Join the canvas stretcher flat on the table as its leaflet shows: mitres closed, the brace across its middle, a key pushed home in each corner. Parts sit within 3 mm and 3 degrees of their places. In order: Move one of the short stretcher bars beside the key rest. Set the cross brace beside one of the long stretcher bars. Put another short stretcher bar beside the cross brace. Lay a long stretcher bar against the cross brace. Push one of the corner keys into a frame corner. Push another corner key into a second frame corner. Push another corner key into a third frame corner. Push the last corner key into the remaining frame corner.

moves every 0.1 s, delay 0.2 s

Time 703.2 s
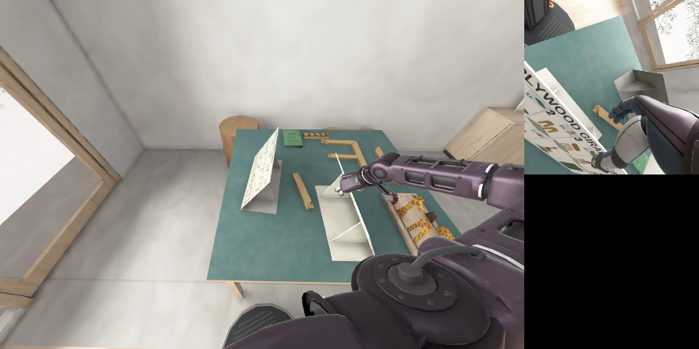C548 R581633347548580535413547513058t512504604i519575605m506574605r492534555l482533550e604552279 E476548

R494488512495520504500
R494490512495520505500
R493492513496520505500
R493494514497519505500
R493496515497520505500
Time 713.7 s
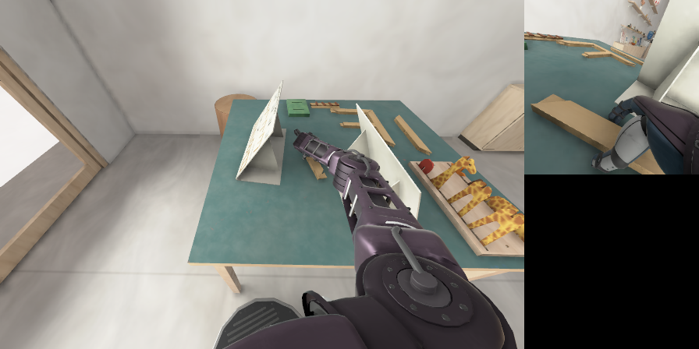C548 R556644402492593537598500521058t512504604i519575605m506574605r492534555l482533550e554582318 E476548

Rt502513500i499493500m497495500
Rt501512501i500497501m497497501
Rt501512500i501497501m497497501
Rt501510500i501497501m499497501
Rt501510500m500496501
Rt501511499i500496500m500497501
Rt500512498i500496500m499497501
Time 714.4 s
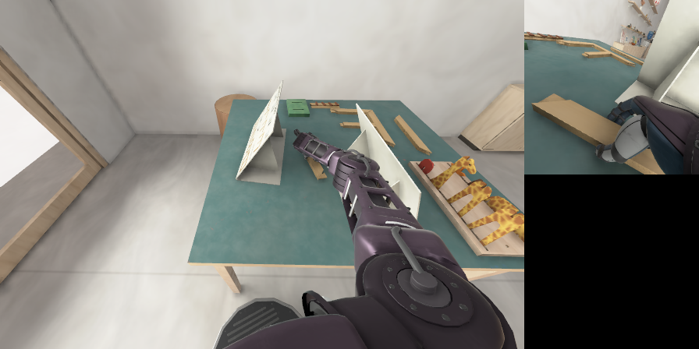C548 R555644402492593537598500521041t514517605i520571606m502571606r492534555l482533550e554582318 E476548

Rt500513498m499496501
Rt499513498
Rt499512498
Rm500497500
hold
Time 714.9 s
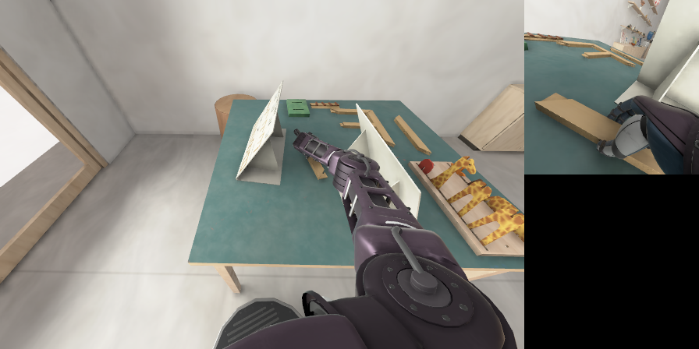C548 R556643402492593537598500521036t514522606i520570606m502570608r492534555l482533550e554582319 E476548

hold
R500493499
R500485499
R500478499
R500477498
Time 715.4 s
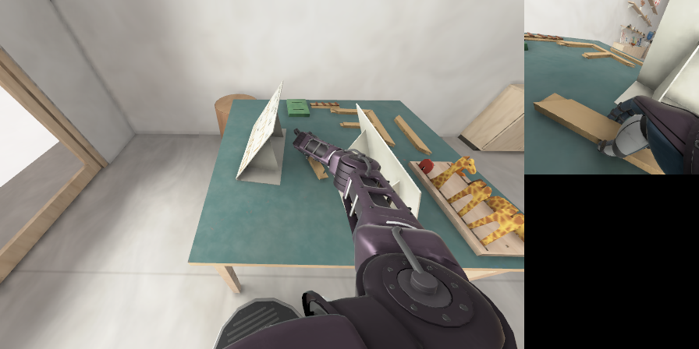C548 R555642402492593537598500521036t513522606i520571606m502571608r492534555l482533550e554582318 E476548

R500478498
R500480499
R499486499m500496500
hold
hold
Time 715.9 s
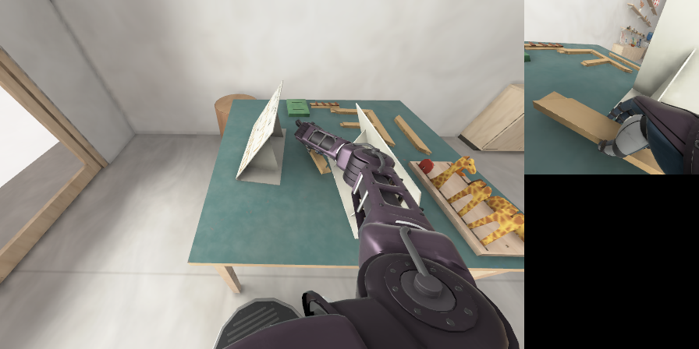C548 R556632402492593537598500521036t512522606i520571606m502571608r492534555l482533550e559577318 E476548

hold
R500498499
R500495499e500494501
R500490499e500489501
R499484499e500484500
R499480498e500482500
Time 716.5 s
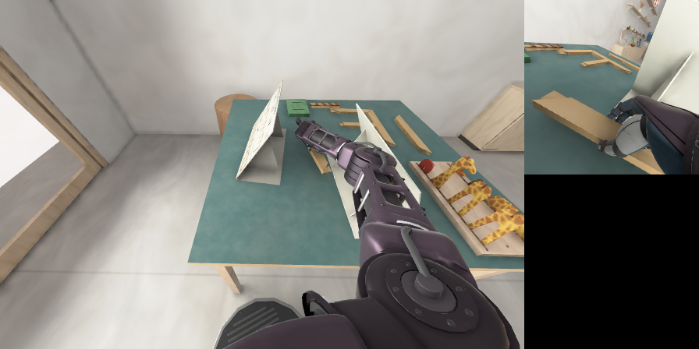C548 R556631402492593537598500521036t512523606i520571606m502572608r492534555l482533550e560576318 E476548

R499476498e501479500
R500473498e502478500
R500475499e501478500
R500477499e500479500
R499478498e500479500
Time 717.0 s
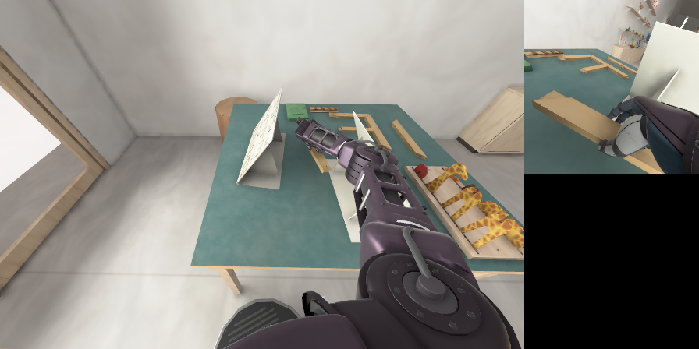C548 R555630402492593537598500521036t512523606i520571606m502572608r492534555l482533550e560575318 E476548

R499477498e500479500
R500478498e500479500
R500477499e500478500
R499479499e499479500
R499477499e500479500
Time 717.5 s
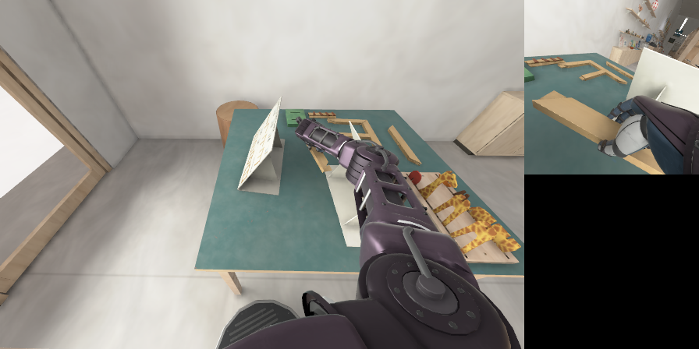C548 R556630402492593537598500521036t512523606i520571606m502572608r492534555l482533550e560575318 E476548

R499479498e500480500
R500477498e501479500
R500479498e500480500
R500477499e500479500
R499479499e499480500
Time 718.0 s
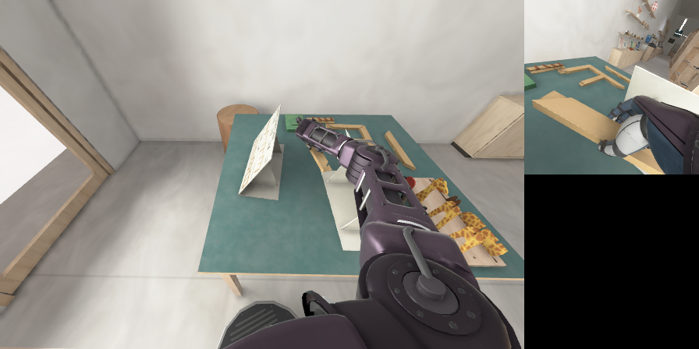C548 R555630402492593537598500521036t512523606i520571606m502572608r492534555l482533550e560575318 E476548

R499479498e500480500
R499478498e500479500
R500477498e500479500
R500477499e500478500
R499479498e500480500
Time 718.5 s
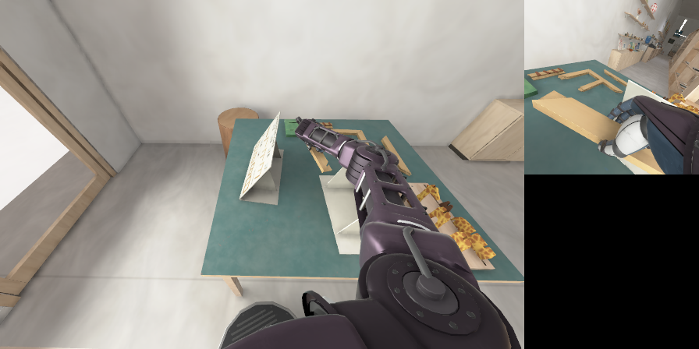C548 R555630402492593537598500521036t512523606i520571606m502572608r492534555l482533550e560575318 E476548

R499478498e500480500
R499477498e500479500
R500476499e500478500
R499479499e500479500
R500481498e500482500
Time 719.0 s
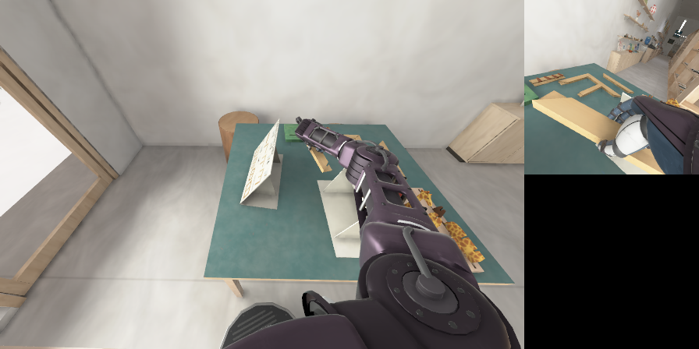C548 R555630402492593537598500521036t512523606i520571606m502572608r492534555l482533550e560575318 E476548

R500479498e500481499
R499479498e499479500
R499481498e498479500
R499486498e498485500
Re499492500
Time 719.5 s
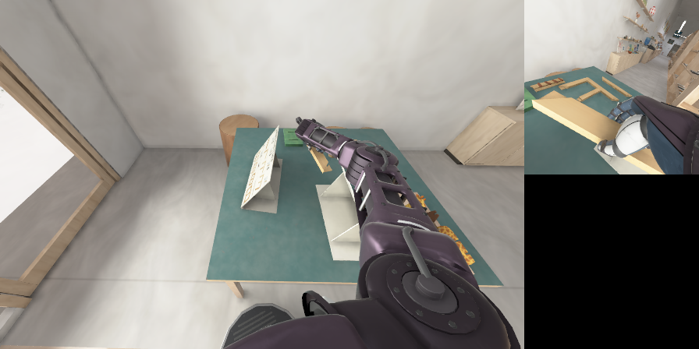C548 R556630402492593537598500521036t512523606i520571606m502572608r492534555l482533550e560576318 E476548

R499496499
hold
hold
hold
hold
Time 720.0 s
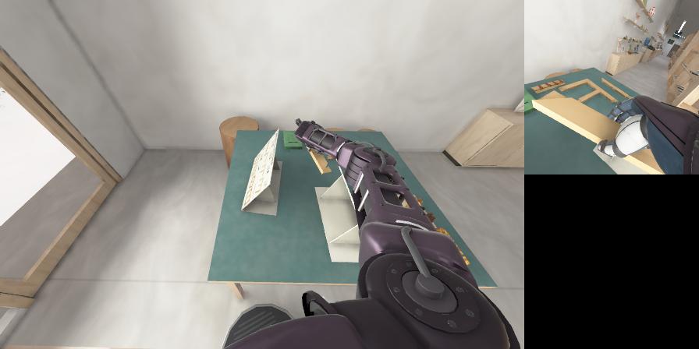C548 R555632402492593537598500521036t512523606i520571606m502572608r492534555l482533550e559576318 E476548

B499499500
B497496500
B495492501
B493489502
B490486502
B488483502
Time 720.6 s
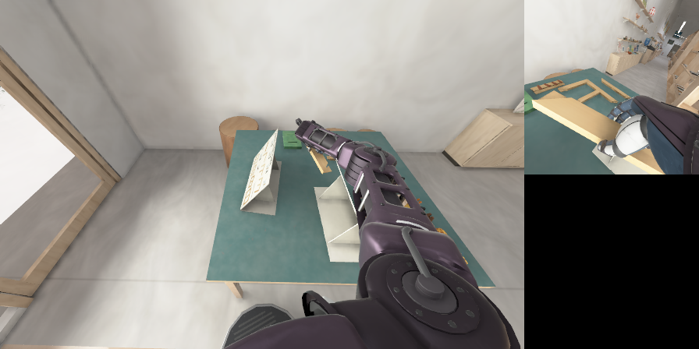C548 R556631402492593537598500521036t512523606i520571606m502572608r492534555l482533550e560576318 E476548

B486480503
B483477503
B481474504
B480471504
B478468504
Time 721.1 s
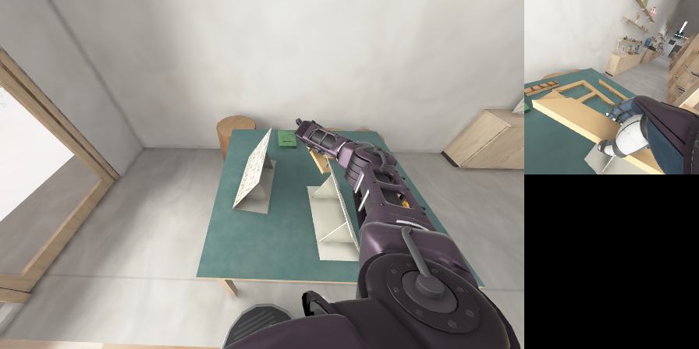C548 R556631402492593537598500521036t512523606i520571606m502572608r492534555l482533550e559576318 E476548

B476465505
B474462506
B472460505
R500499498 B470458505
B468456506
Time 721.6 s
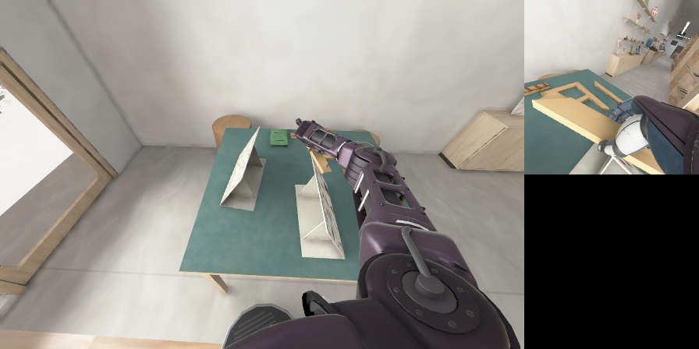C548 R556631402492593537598500521036t512523606i520571606m502572608r492534555l482533550e557576318 E476548

B467453507
B466451507
B465449507
B463447507
B462445508
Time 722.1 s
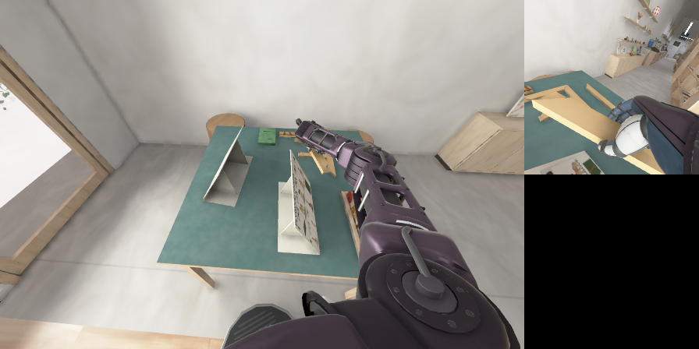C548 R556632402492593537598500521036t512523606i520571606m502572608r492534555l482533550e557576319 E476548

B461444508
R499498498 B460442508
B459441508
B459441508
B458440508
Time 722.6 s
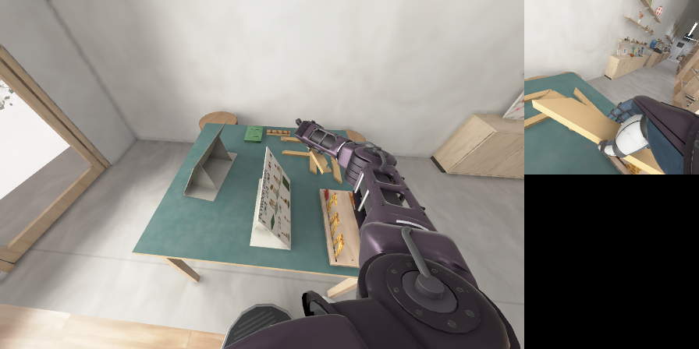C548 R556631402492593537598500521036t512523606i520571606m502572608r492534555l482533550e556576319 E476548

B458440508
B457439509
B457438509
B457437509
B457438508
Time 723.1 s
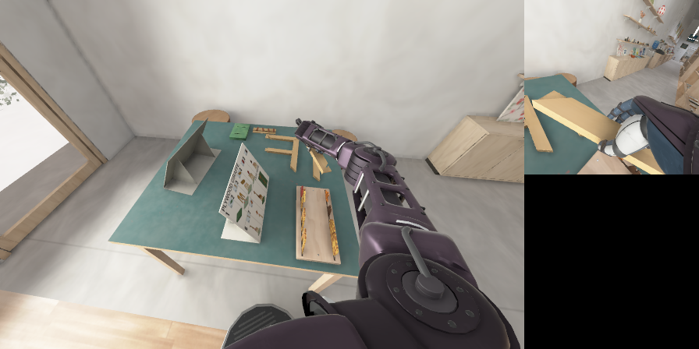C548 R556631402492593537598500521036t512523606i520571606m502572608r492534555l482533550e556576319 E476548

B457439508
B457439509
B458440509
B458439508
B460441508
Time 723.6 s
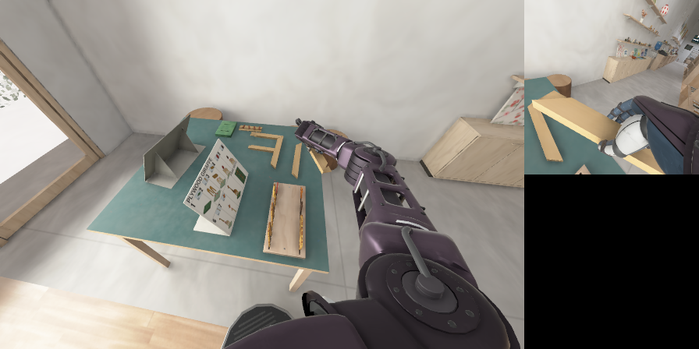C548 R555631402492593537598500521036t512523606i520571606m502572608r492534555l482533550e556576319 E476548

B460442508
B461444508
B461445507
B462446507
B464448507
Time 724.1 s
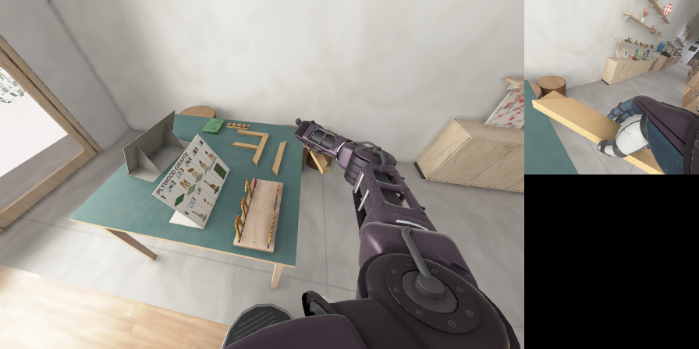C548 R555631402492593537598500521036t512523606i520571606m502572608r492534555l482533550e556576319 E476548

B465450507
B466452507
B467453507
B470456506
B471459506
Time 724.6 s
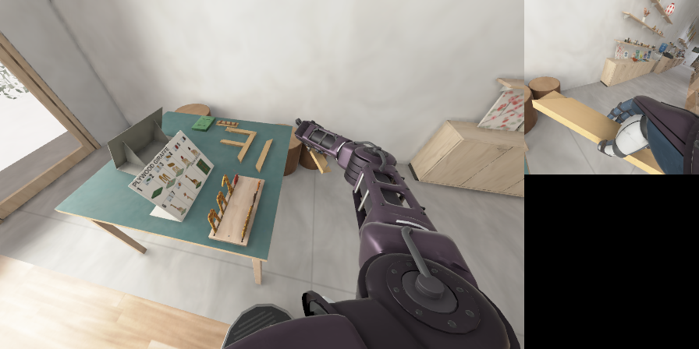C548 R555631402492593537598500521036t512523606i520571606m502572608r492534555l482533550e557576319 E476548

B473461505
B474463505
B476466505
B478468505
B480472504
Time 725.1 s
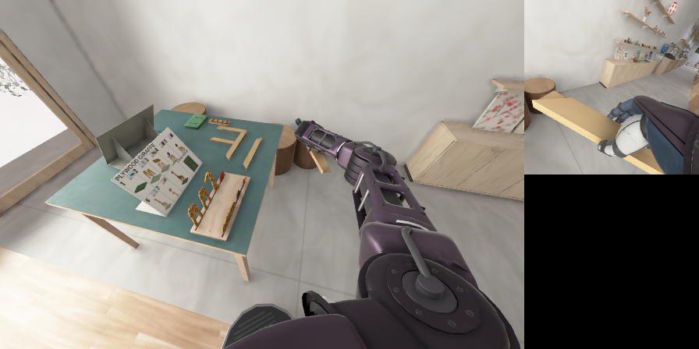C548 R555631402492593537598500521036t512523606i520571606m502572608r492534555l482533550e557576319 E476548

B483475503
B484477503
B487481503
B488484502
B491487502
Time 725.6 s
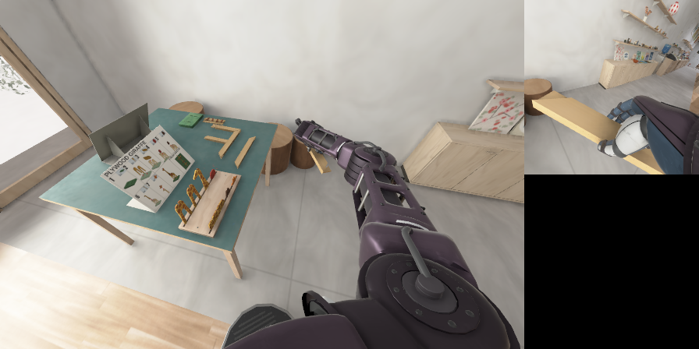C548 R555631402492593537598500521036t512523606i520571606m502572608r492534555l482533550e558576318 E476548

B493490501
B495494501
hold
hold
hold
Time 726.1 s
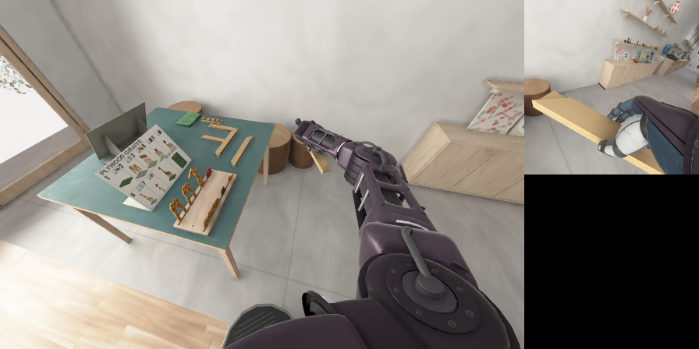C548 R555631402492593537598500521036t512523606i520571606m502572608r492534555l482533550e559576318 E476548

hold
hold
hold
hold
hold
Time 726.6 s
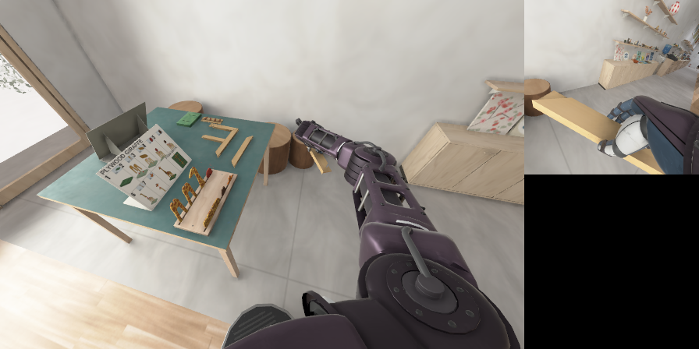C548 R556631402492593537598500521036t512523606i520571606m502572608r492534555l482533550e559576318 E476548

hold
B500499501
B501496505
B502491511
B503487517
B504482522
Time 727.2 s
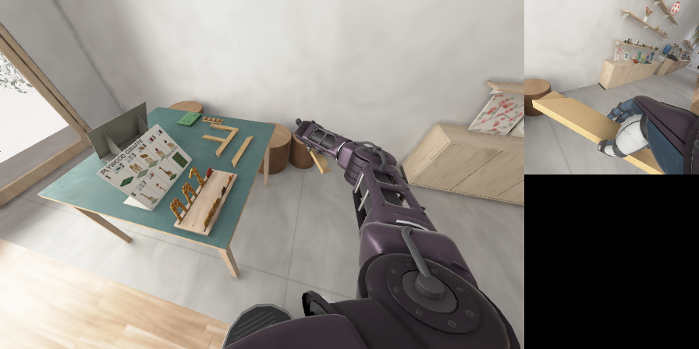C548 R556631402492593537598500521036t512523606i520571606m502572608r492534555l482533550e560576319 E476548

B505478527
B506474532
B507471538
B509468542
B510464547
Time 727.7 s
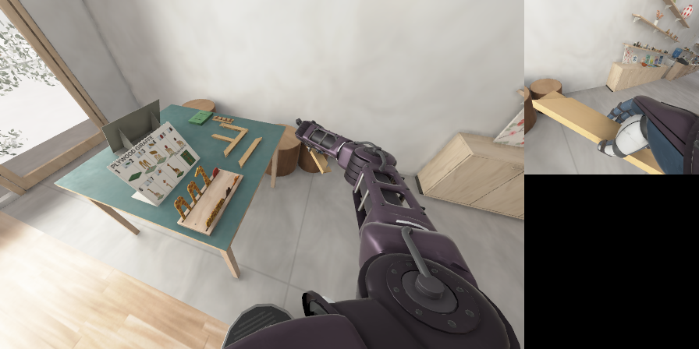C548 R556631402492593537598500521036t512523606i520571606m502572608r492534555l482533550e560576319 E476548

B510460550
B511457554
B513454559
B513452562
B514449565
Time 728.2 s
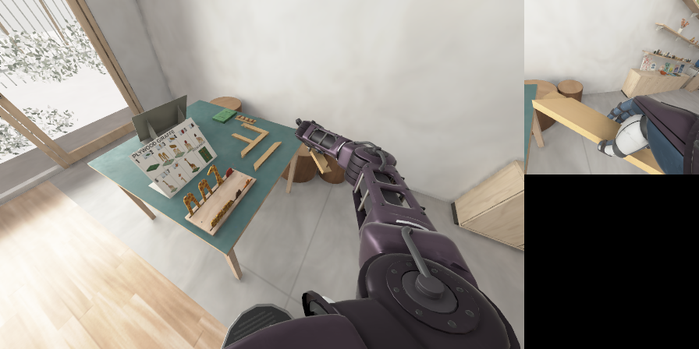C548 R556631402492593537598500521036t512523606i520571606m502572608r492534555l482533550e560576319 E476548

B515447568
B516445570
B516444571
B516442574
B516442575
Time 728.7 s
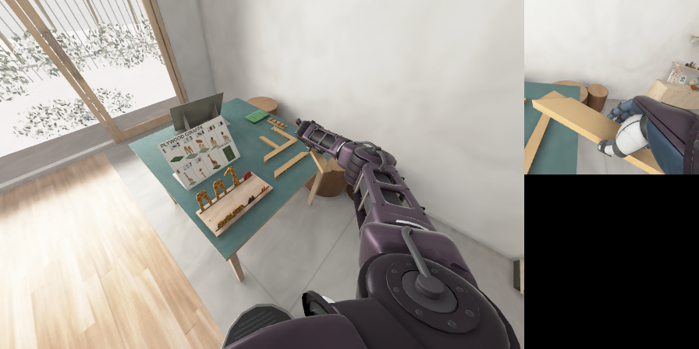C548 R555631402492593537598500521036t512523606i520571606m502572608r492534555l482533550e559576318 E476548

B517442575
B517441575
B517440576
B517442575
B517443574
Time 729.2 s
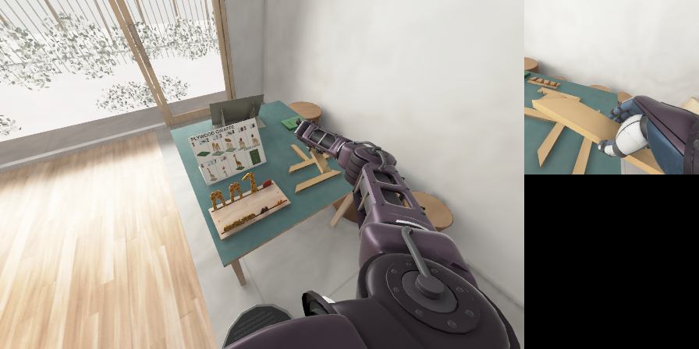C548 R555631402492593537598500521036t512523606i520571606m502572608r492534555l482533550e559576319 E476548

B516443573
B515445571
B515446569
B515448566
B514450564
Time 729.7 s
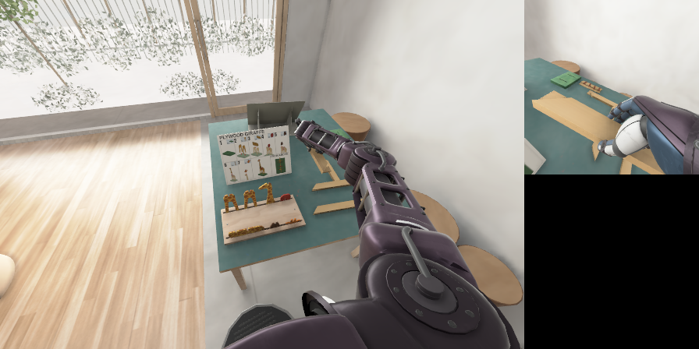C548 R555631402492593537598500521036t512523606i520571606m502572608r492534555l482533550e559576318 E476548

B513453561
B512455557
B511458554
B510461549
B509464545
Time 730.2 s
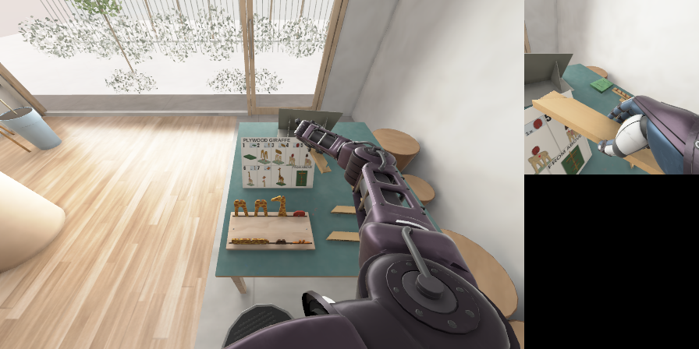C548 R555631402492593537598500521036t512523606i520571606m502572608r492534555l482533550e559576318 E476548

B508468541
B507473536
B506476530
B505480524
B504484520
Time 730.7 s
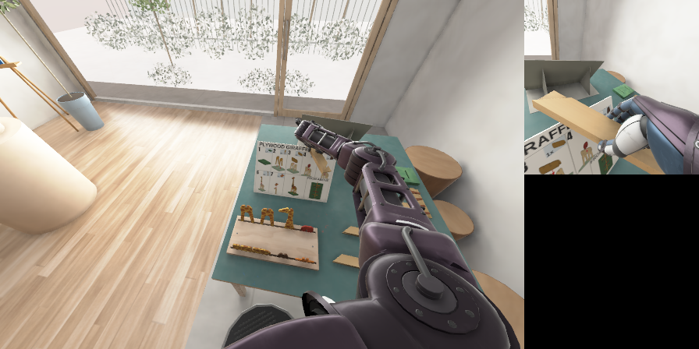C548 R555632402492593537598500521036t512523606i520571606m502572608r492534555l482533550e559576318 E476548

B502489515
B501493509
hold
hold
hold
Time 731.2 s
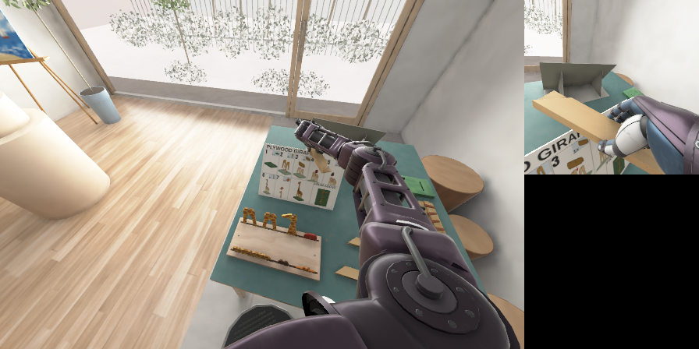C548 R555632402492593537598500521036t512523606i520571606m502572608r492534555l482533550e559576318 E476548

hold
hold
R514499490500504500500
R529499481499508500500
R542498473499511500500
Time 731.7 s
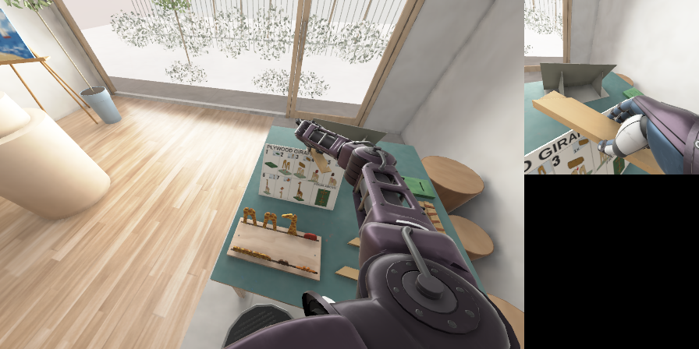C548 R556631402492593537598500521036t512523606i520571606m502572608r492534555l482533550e559576318 E476548

R545498471499511500500
R546498471498512499500
R546499471498512499500
R546499471498513500500
R547499471498513500500
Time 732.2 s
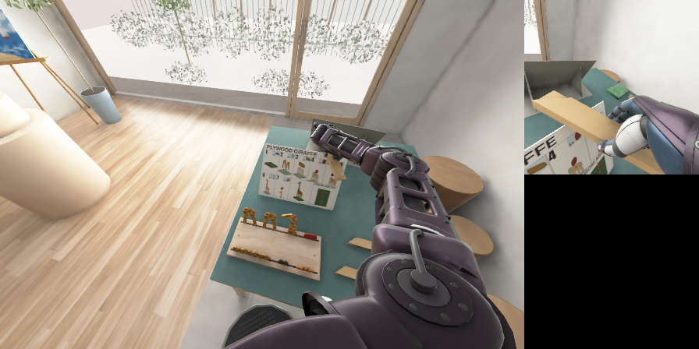C548 R574631391498593536600500504036t512523606i520571606m502572608r492534555l482533550e573575312 E476548

R547499470498512500500
R546500471498512500500
R545502471499512500500
R543507473499512500500e513493489
R537514476498511500500
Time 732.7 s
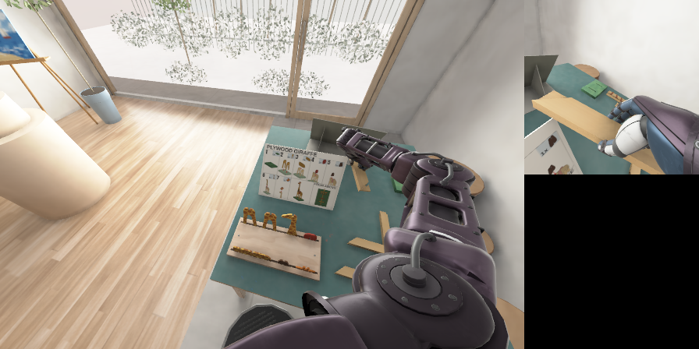C548 R598632377506594533599500483036t512523606i520571606m502572608r492534555l482533550e585571303 E476548

R529518481498510500500
R517513489499506500500
R506505495
hold
hold
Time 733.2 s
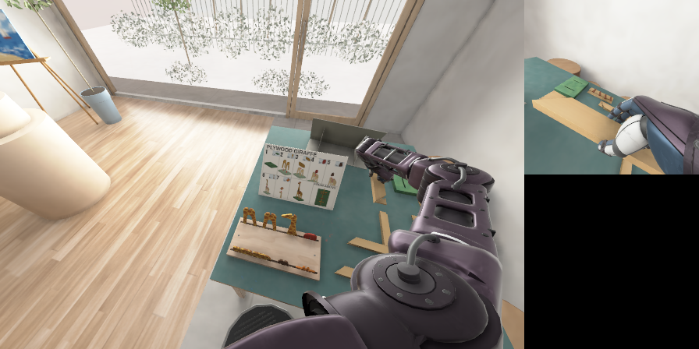C548 R615638367511595529594500467036t512523606i520571606m502572608r492534555l482533550e589571299 E476548

R499499499
hold
R499502499
R499506499e499508501
R498511499e499514501
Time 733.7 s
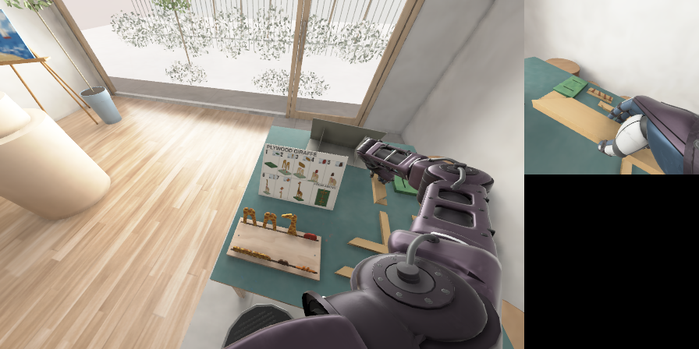C548 R616638367511595529594500466036t512523606i520571606m502572608r492534555l482533550e589571299 E476548

R498516499e499518501
R499521499e498521502
R499523499e498523503
R499523499e498523502
R499519499e499521501
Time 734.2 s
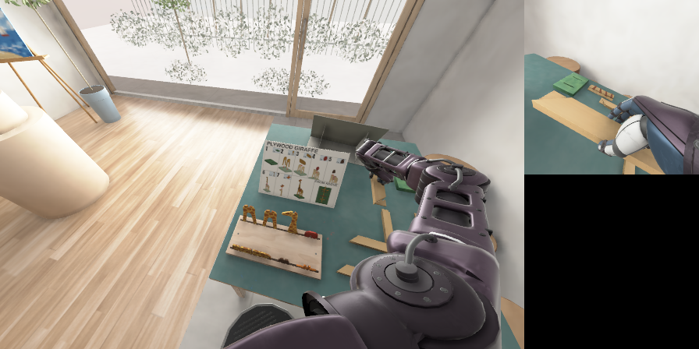C548 R616640367511595529594500467036t512523606i520571606m502572608r492534555l482533550e589571299 E476548

R499517499e499519501
R499516499e499519501
R499516499e499518501
R499515499e500517501
R499518499e500520501
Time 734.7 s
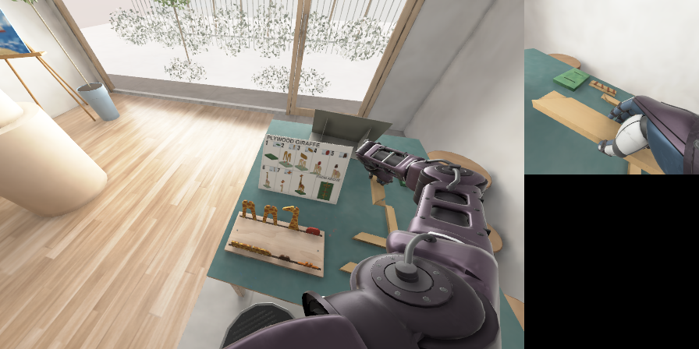C548 R616641367511595529594500466036t512523606i520571606m502572608r492534555l482533550e588571300 E476548

R499521499e499523501
R499520499e499522501
R499518499e499521501
R499516499e500519501
R499518498e500520501
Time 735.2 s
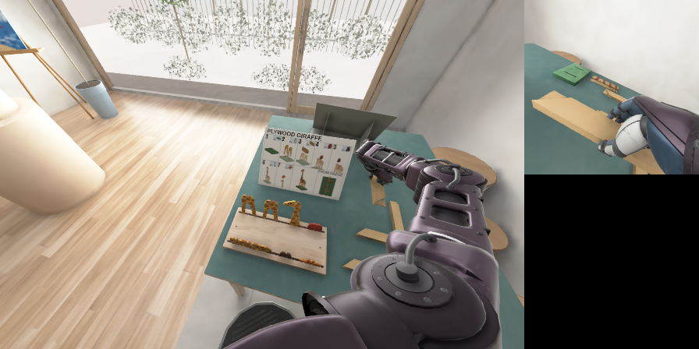C548 R616641367511595529594500466036t512523606i520571606m502572608r492534555l482533550e588571300 E476548

R499518499e500521501
R499521499e499522501
R499520499e499522501
R499518499e499520501
R499516499e499519501
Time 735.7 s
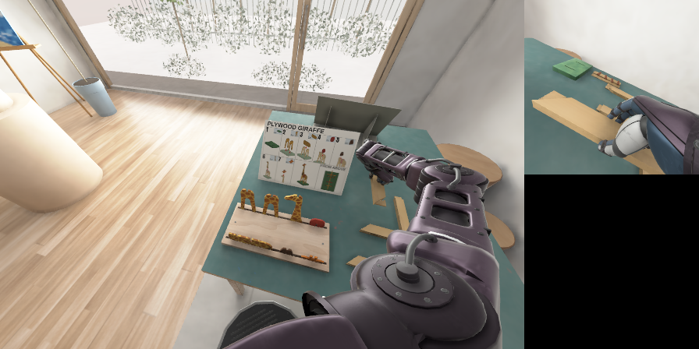C548 R616640367511595529594500467036t512523606i520571606m502572608r492534555l482533550e588571300 E476548

R499515499e500518501
R499518499e500520501
R499520499e500522501
R499522499e499524501
R499520499e499522501
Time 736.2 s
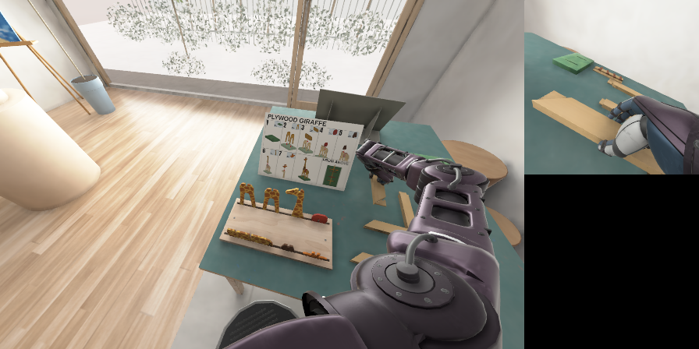C548 R616640367511595529594500467036t512523606i520571606m502572608r492534555l482533550e588570300 E476548

R499518499e499520501
R499517499e499519501
R499515499e500517501
R499511499e502516499
hold
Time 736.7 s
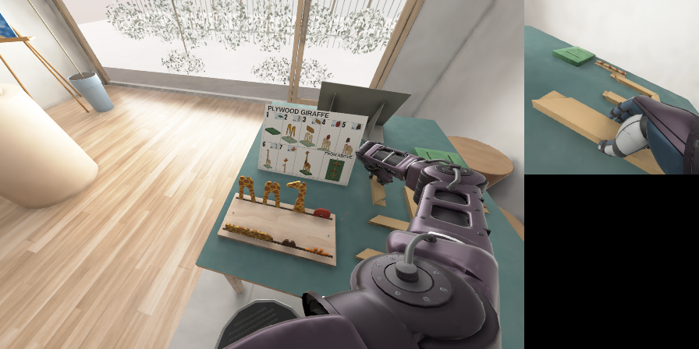C548 R616641367511595529594500466036t512523606i520571606m502572608r492534555l482533550e588571300 E476548

hold
hold
R499500499
hold
hold
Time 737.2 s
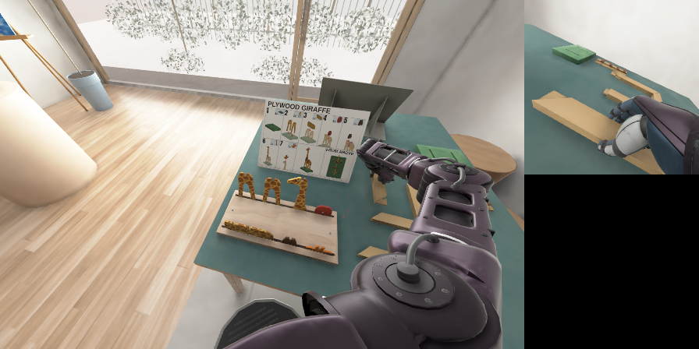C548 R616638367511595529594500466036t512523606i520571606m502572608r492534555l482533550e589571299 E476548

R499506499
R499513499
R499517499499501499500
R498517499
R498517499
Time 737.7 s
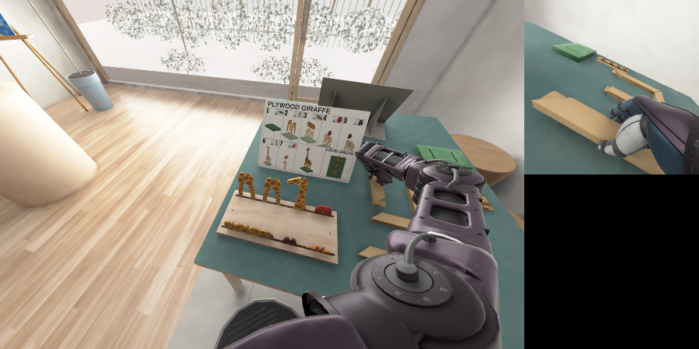C548 R616642367511595529594500466036t512523606i520571606m502572608r492534555l482533550e588572300 E476548

R499515499
R499510499
hold
hold
hold
